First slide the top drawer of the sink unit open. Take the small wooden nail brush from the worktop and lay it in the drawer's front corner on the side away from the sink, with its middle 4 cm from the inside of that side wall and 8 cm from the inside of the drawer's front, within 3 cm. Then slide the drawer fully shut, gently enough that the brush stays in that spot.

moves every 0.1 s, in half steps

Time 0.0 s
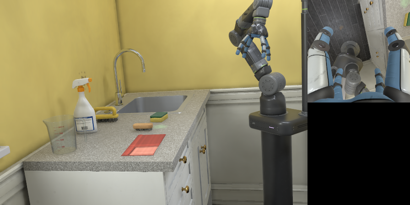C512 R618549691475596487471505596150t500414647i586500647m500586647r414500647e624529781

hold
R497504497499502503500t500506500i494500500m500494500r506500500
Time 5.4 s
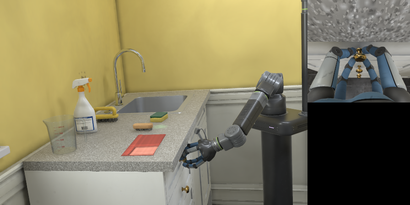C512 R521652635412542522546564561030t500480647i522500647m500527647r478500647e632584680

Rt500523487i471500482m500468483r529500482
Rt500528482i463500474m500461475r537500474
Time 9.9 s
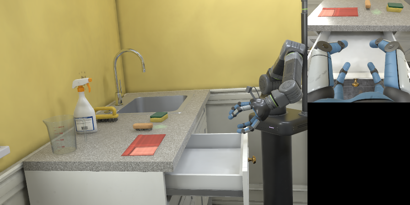C512 R575610625415547522550562560079t500453647i547500646m501548647r453500646e662548690

R388482550498500496500e461480515
R388484548498500496500
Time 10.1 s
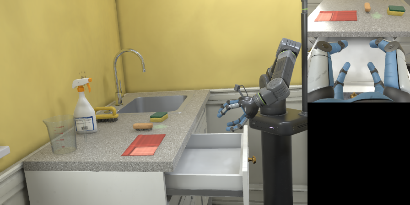C512 R565608630415549522551562560079t500453647i547500646m501548647r453500646e659546692

R388482548498500496500
R388482548498500496500
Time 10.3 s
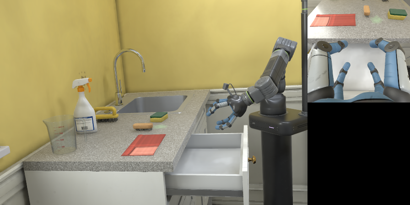C512 R554606635416550522552561559079t500453647i547500646m501548647r453500646e654545693

R388482548
R388484548499500498500
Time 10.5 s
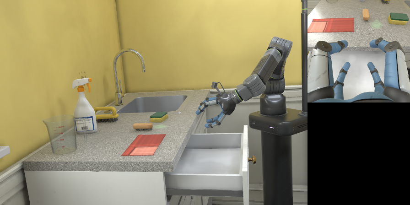C512 R544605639417551522553561559079t500453647i547500646m501548647r453500646e649544694

R388484548499500498500e447504509
R388484548498500496500e445506508
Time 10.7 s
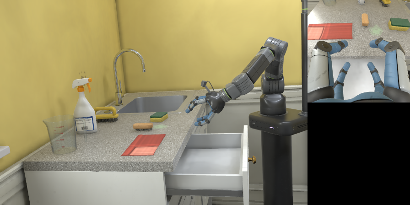C512 R533603644417551522553561559079t500453647i547500646m501548647r453500646e644544695

R388482548
R388482548499500498500
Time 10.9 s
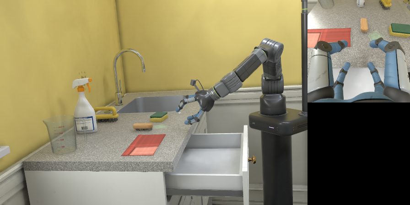C512 R525602647418552522554560559079t500453647i547500646m501548647r453500646e638545696

R388484548499498498500
R388488548499498498500
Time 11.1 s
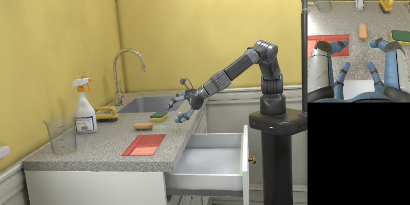C512 R515600652418553522555560558079t500453647i547500646m501548647r453500646e631547698

R388492550
R393496545499500498500
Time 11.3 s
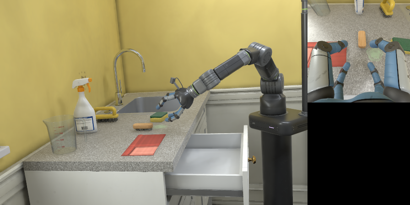C512 R502599658418554522555560559079t500453647i547500646m501548647r453500646e624550699

R407500542
R423502535
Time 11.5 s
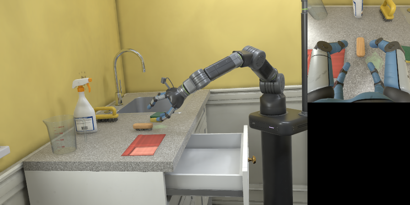C512 R492599662419554522555559558079t500453647i547500646m501548647r453500646e617553701

R445504523
R461504516e466518517
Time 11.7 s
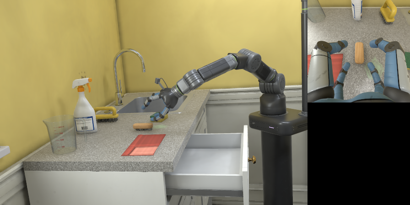C512 R487599665419554522555559558079t500453647i547500646m501548647r453500646e613556703

R480504509e476508515
R490500507
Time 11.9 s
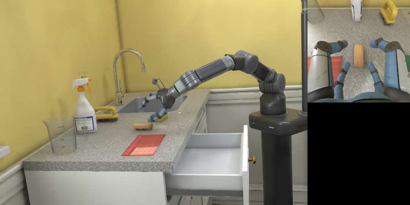C512 R484600666419554522555559558079t500453647i547500646m501548647r453500646e610557704

R496500502
hold
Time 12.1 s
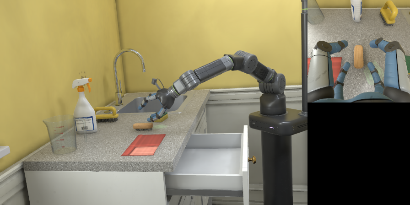C512 R484600666419554522555560558079t500453647i547500646m501548647r453500646e610557705

hold
hold
R490508502
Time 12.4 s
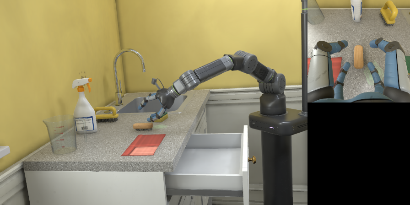C512 R484600666419554522555560558079t500453647i547500646m501548647r453500646e609558705

R480520504
R466534508
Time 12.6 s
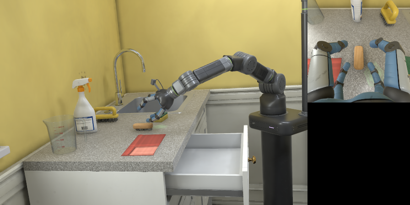C512 R482601667419554522555560558079t500453647i547500646m501548647r453500646e608559705

R460542508500498500500
R463544509
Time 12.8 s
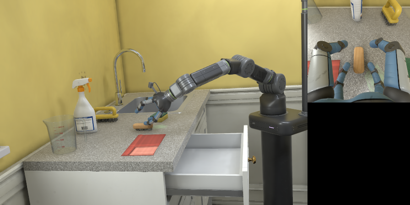C512 R478605667419554522555559559079t500453647i547500646m501548647r453500646e605564705

R473540507
R484530503
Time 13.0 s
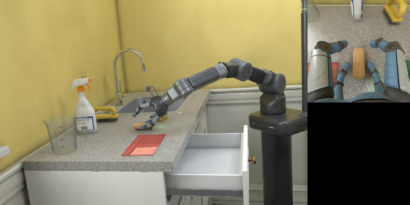C512 R476609668419554521555559559079t500453647i547500646m501548647r453500646e603567705

R490522502
R494514501
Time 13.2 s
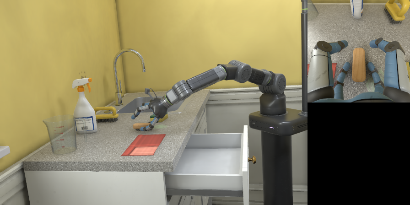C512 R474611668419554521555559559079t500453647i547500646m501548647r453500646e602569705

hold
hold
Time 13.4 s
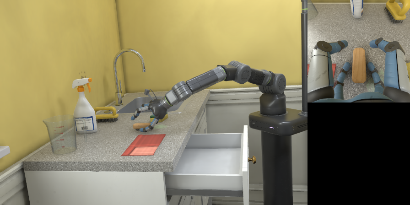C512 R474612668419554521555560559079t500453647i547500646m501548647r453500646e601570705

hold
Rm499490500r511500500
Rm499490501r510500501
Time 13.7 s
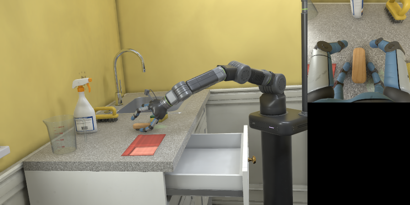C512 R474612668419554521555560559077t500453647i547500646m500546647r455500646e601570705

Rm500490501r510500501
Rm500490500r510500500
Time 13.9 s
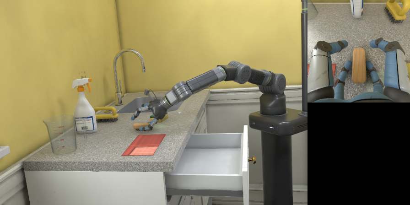C512 R474612668419554521555560559070t500453647i547500646m500539647r462500647e601570705

Rm500491499r509500499
Rm500493499
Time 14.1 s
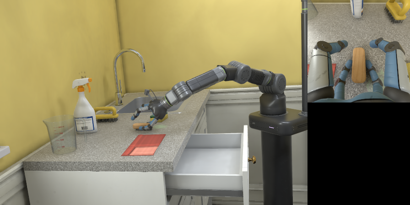C512 R474612668419554521555560559066t500453647i547500646m501535647r466499647e601570705

Rm499489499r509501499
Rm498488498r511502498
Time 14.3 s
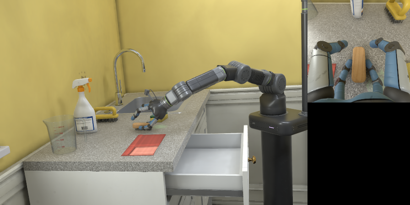C512 R474612668419554521555560559064t500453647i547500646m502533647r468498647e601570705

Rm496487497r512504497
Rm493486495r513507496
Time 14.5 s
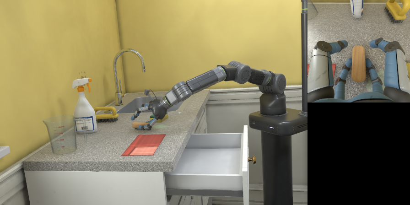C512 R474612668419554521555560559061t500453647i547500646m503530648r470497647e601570705

Rm490487495r513510495
Rm489488495r513511495
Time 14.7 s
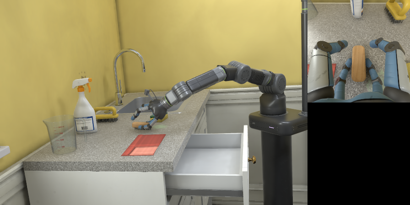C512 R474612668419554521555560559061t500453647i547500646m503530647r470497647e601570705

hold
R502496499
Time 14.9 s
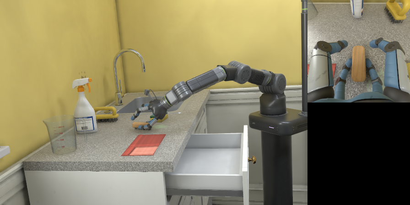C512 R474612668419554521555560559062t500453647i547500646m502531647r470497647e601570705

R504482498
R508466492
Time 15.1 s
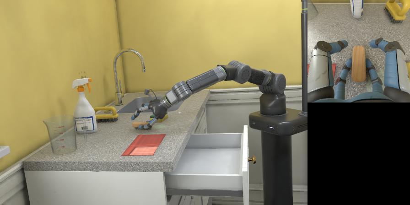C512 R474611668419554521555559559062t500453647i547500646m502531647r470498647e601569706

R517446480499494498500
R531436465499486498500
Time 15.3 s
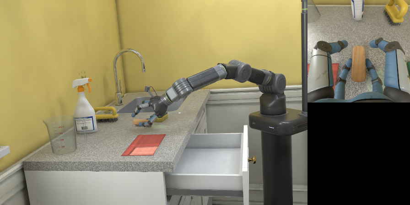C512 R475608668419554521555559559062t500453647i547500646m502531647r470498647e602567706

R548446449501474497500
R560470436501464497500
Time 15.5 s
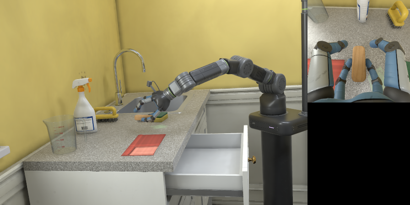C512 R479601662418555514550559563062t500453647i547500646m502531647r470498647e606561706

R565490429500458496500
R566498426500456496500e547436513
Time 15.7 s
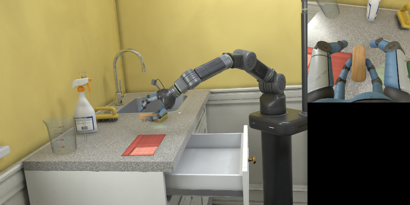C512 R485600655417556503542558570062t500453647i547500646m502531647r470498647e610553707

R565502429500458496500
R567502428498458496500
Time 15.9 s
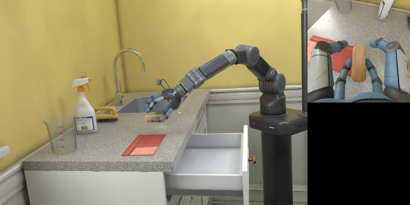C512 R491600648418557492532558575062t500453647i547500646m502531647r470498647e614549708

R567504428498458496500
R568504425499456498500
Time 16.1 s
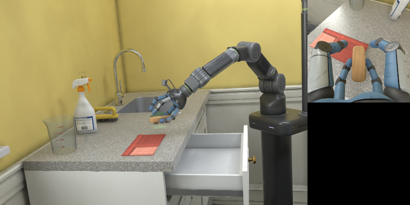C512 R498600641420557481523558578062t500453647i547500646m502531647r470498647e616545710

R567508424501456497500
R568508425499456498500
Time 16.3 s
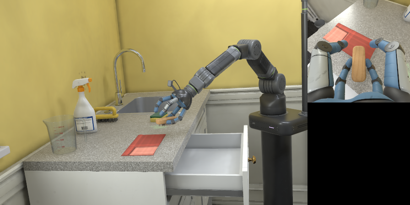C512 R504601633424558470511557581062t500453647i547500646m502531648r470498647e617543712

R567510424500456500500
R567514424500458500500
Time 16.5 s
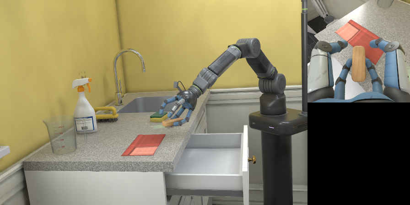C512 R511602626429558459500558582062t500453647i547500646m502531648r470498647e617541714

R569522423500458500500
R569528423497456499500
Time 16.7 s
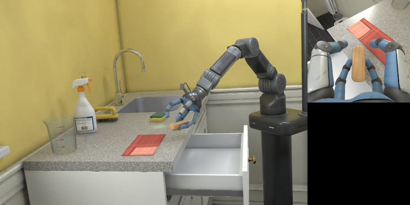C512 R517603618436558450489557581062t500453647i547500646m502531648r470498647e615542716

R569538423498456501500
R567548422498456501500
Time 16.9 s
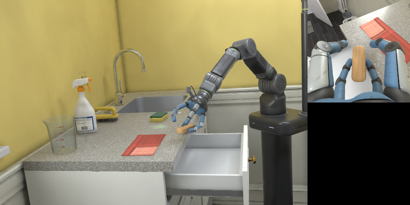C512 R522606612441558443480558579062t500453647i547500646m502531648r470498647e612543717

R567558422498458501500
R564568425496458500500
